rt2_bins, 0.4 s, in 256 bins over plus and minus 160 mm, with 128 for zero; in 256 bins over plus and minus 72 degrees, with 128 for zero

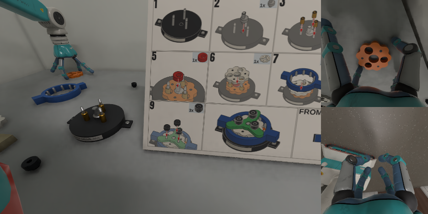R -155 -412 451, -1 0 -100, -89 45 1, 30, tips 0 -22 123, 21 0 123, 0 22 123, -21 0 123. L 377 719 832, -1 0 -100, 82 58 0, 96, tips 0 55 124, 96 0 109, 0 -54 123, -91 0 113. Base. Head 34 34. Camera 149 50 1018, 68 47 -57, 56 -83 0

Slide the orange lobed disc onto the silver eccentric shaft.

0 128 128 128 128 128 128 194 128 128 128 128 128 128 128 128 128 128 128 128 128 128 128 128 128 128 82 128 123 127 128 128 128 128 132 128 127 128 128 128 128 128 128 128
